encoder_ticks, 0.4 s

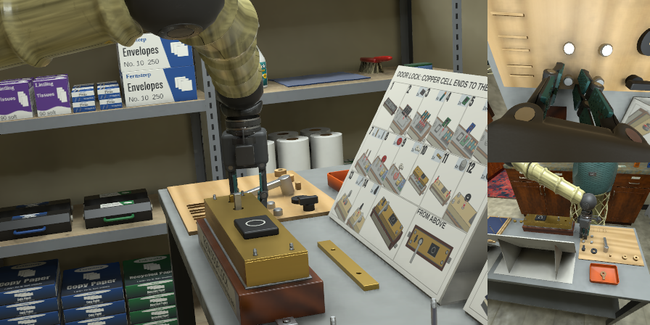R joints 101 26 67 109 -86 -70 -1, 663 17 26, 0 0 -100, 99 -17 0, 28. Torso joints 644. Camera 510 -1206 381, 12 97 -21, 99 -14 -8
3194,2347,2815,3283,1067,1251,2039,28,644

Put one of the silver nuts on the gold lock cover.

3195,2347,2814,3284,1067,1252,2046,10,644
